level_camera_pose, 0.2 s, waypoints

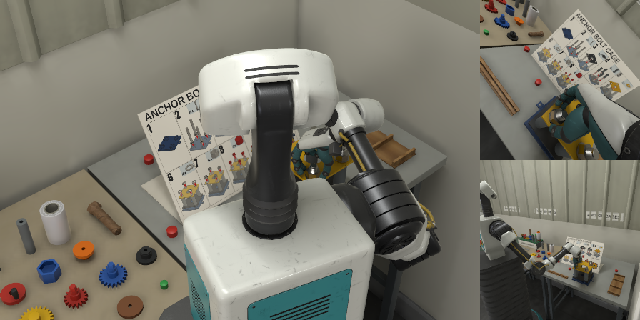R 150 1091 1199, 1 100 0, -87 1 49, 39, tips 15 20 124, 24 73 125, 6 74 125, -10 40 66, -21 39 60. Base. Camera 1237, -1 66 75, 100 2 0
R537773550501600500413501549039t500500500i500500500m500500500r500500500l500500500 B500500500

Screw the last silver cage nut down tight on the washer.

R538773550501600501400500507039t500499500i500501500
